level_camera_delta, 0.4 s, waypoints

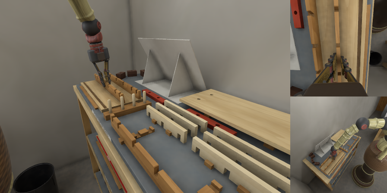R -219 249 807, 10 99 5, -85 11 -51, 11. Base. Camera 321, -1 38 92, 100 3 0

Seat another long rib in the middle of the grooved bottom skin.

R501503501496500507489 B500500500
